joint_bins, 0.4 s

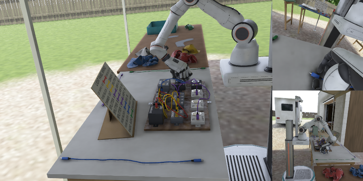R joints 21 49 97 -38 86 165, 427 -239 -3, -7 -22 -97, -95 31 0, 10, tips 24 44 154, 25 89 156, 9 61 105, -14 57 94, -30 56 85. Torso joints 586. Base. Camera 318 1668 687, 21 -91 -36, -98 -18 -11

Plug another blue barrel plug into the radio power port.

128 128 128 128 128 128 5 128 132 128 129 122 128 128 128 128 128 128 128 128 128 128 128 128 128 128
